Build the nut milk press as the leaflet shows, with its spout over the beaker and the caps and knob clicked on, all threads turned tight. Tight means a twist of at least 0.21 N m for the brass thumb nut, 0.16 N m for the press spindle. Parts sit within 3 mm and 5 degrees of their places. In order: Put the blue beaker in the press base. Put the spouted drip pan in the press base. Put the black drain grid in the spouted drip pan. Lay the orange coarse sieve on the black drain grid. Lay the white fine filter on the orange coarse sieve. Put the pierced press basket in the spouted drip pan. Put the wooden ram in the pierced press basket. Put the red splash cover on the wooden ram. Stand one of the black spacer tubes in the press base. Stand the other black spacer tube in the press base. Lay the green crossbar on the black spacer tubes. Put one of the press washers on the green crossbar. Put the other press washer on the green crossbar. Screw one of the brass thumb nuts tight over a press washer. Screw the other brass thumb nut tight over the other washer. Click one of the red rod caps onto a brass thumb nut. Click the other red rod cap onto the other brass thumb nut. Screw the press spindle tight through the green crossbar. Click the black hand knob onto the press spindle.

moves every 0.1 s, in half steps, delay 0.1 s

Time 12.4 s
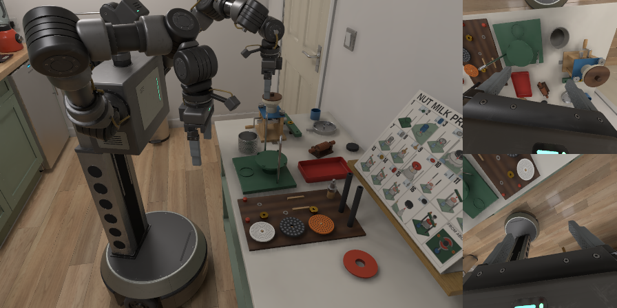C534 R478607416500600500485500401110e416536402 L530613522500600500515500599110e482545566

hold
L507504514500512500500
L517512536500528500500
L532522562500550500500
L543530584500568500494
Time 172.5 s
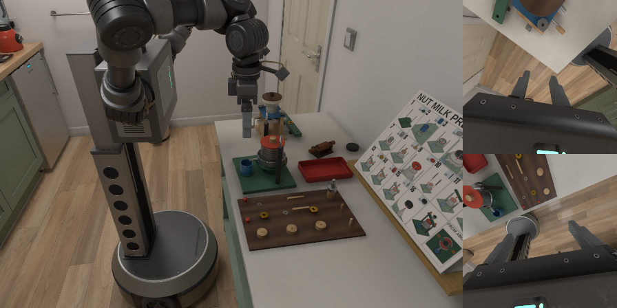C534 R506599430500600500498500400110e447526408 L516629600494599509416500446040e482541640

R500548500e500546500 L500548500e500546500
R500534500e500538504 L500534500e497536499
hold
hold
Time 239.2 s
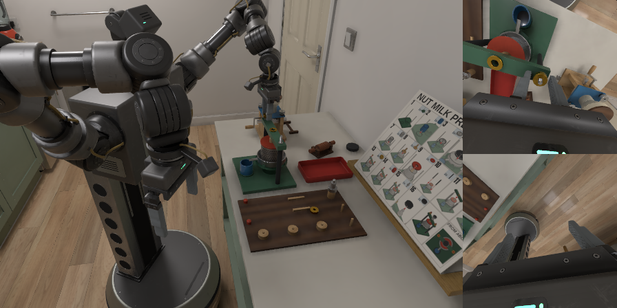C534 R470607362500600500463500407110e407536362 L530639520500600500466500594036e517552578

L500500500500380500500
L500498500500378500500
L500498500500380500500e501502502
L500500500500378500500
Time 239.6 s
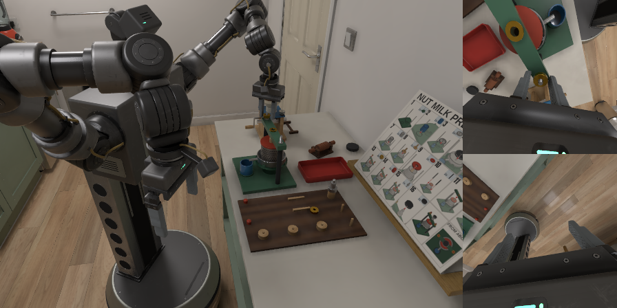C534 R470607362500600500463500407110e407536362 L530639520499600500409500541036e517553579

L500500500500380500500
L500500500500380500500e500500500
L500500500500382500500
L500500500500380500500
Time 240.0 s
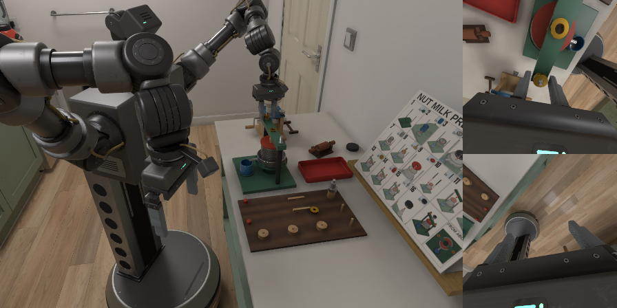C534 R471607362500600500463500407110e407536362 L531639520500600499407500462036e518554579

L498500501501380502500e500502500
L500500500501380502500
L500500500501380502500
L500500500500380500500e500500500
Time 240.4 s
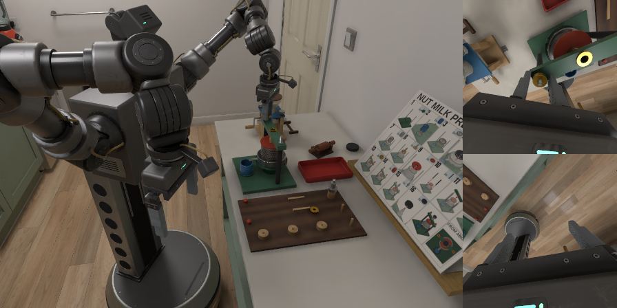C534 R471607362500600500463500407110e407536362 L531639520499600500463499407036e518554579

L498500501502380499500
L500500500502380499500
L500500500500378500500
L500500500500380500500e501502502
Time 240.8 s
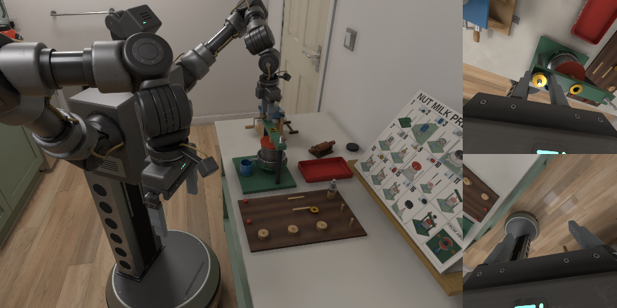C534 R470607362500600500463500407110e407536362 L530639520500600500541500409036e518554579

L500500500500380500500
L500500500501382502500
L500500500501380502500e501502502
L500500500500380500500
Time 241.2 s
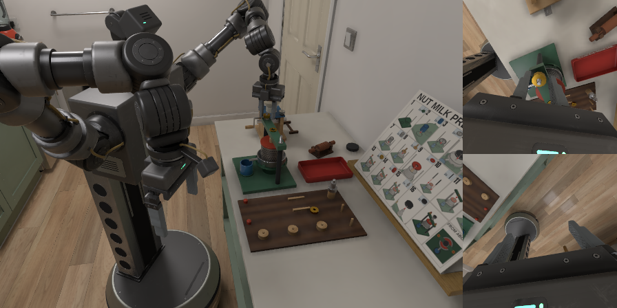C534 R470607362500600500463500407110e407536362 L531639520499600500597501476036e519555579

L500500500500380500500
L498498501500380500500e501500502
L498500501500396500500
L500500500500438500500
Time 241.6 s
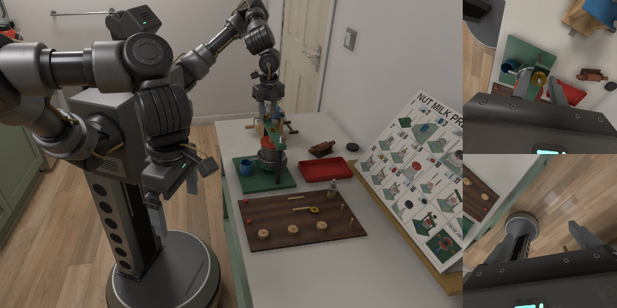C534 R471607362500600500463500407110e407536362 L530639520500600500590500544036e519556580

L500500500500476500500
hold
hold
L500500500500500500464
hold
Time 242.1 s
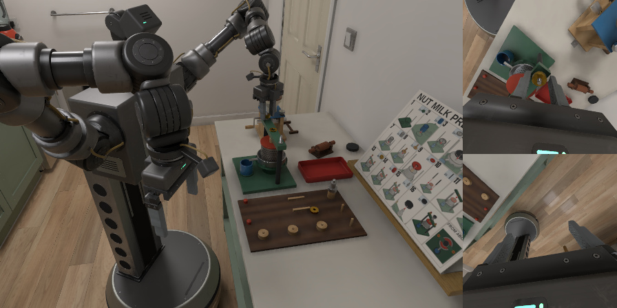C534 R471607362500600500463500407110e407536362 L531639520500600500580500560036e519555580

hold
hold
hold
hold
L501500502500504500500
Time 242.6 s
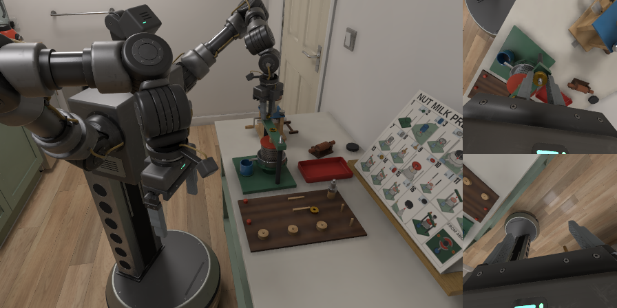C534 R470607362500600500463500407110e407536362 L530639520500600500580500560026e519555579

L501500502500536500500
L501500502500580500500e497496499
L501500502500610500500
L501500502500622500500
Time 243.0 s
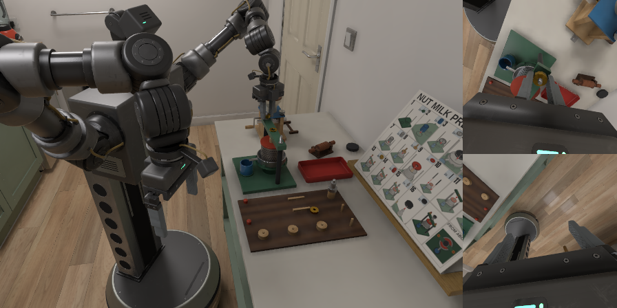C534 R470607361500600500463500407110e407536362 L530639520500600500595500532026e519555579

L501500502500622500500e497496499
L503500501500622500500
L503500501500622500500
L503500501499622498500e496496502
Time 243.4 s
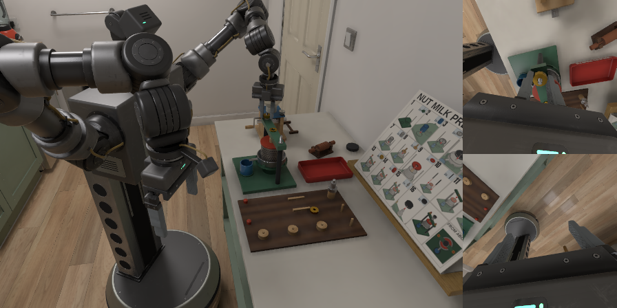C534 R470607362500600500463500407110e407536362 L530639520499600500588500453026e519555579

L504500503499622498500
L504500500499622498500
L504500500499622498500e498498501
L504500500499622498500
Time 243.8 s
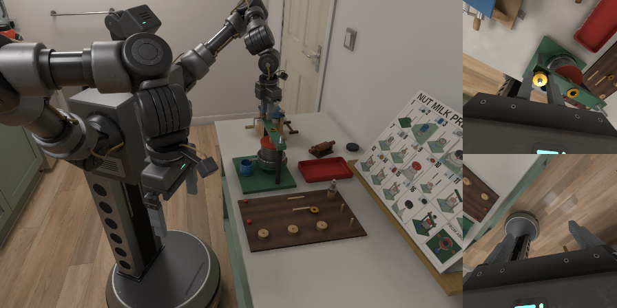C534 R470607361500600500463500407110e407536362 L530639520499600500537500407026e518555579

L504500500499622498500e496496500
L504500500497622499500
L504500500497622499500e496496502
L504500498497622499500
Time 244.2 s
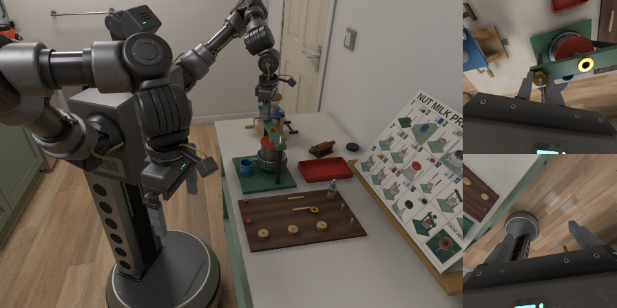C534 R470607362500600500463500407110e407536362 L530639520500600500459500409026e518554579

L504500498497622499500
L504500498498622501500e497498499
L504500498500624500500
L504500498500622500500
